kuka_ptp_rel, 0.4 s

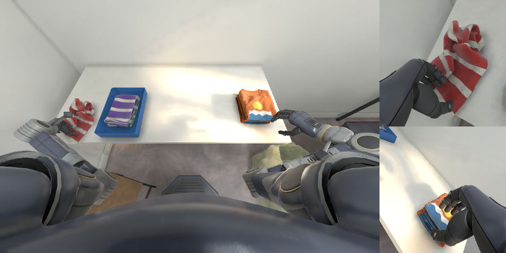R joints 47 17 22 106 60 -115 -67, 359 -387 177, 32 18 -93, 81 46 37, 44, tips 15 17 125, 21 76 125, 4 76 126, -13 77 122, -28 79 109. L joints 67 27 -13 79 12 -65 -8, 390 629 62, 4 3 -100, -69 -72 -5, 37, tips 15 -21 125, 21 -72 125, 4 -73 126, -12 -74 122, -28 -75 109. Torso joints 624. Base. Head 0 62. Camera 97 0 666, 47 0 -88, 0 -100 0

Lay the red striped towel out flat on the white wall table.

R: GRIP(44.5)
L: PTP_REL {A1 -0.32, A2 -1.09, A3 0.36, A4 0.35, A5 -2.39, A6 0.81, A7 2.90}
L: GRIP(36.8)
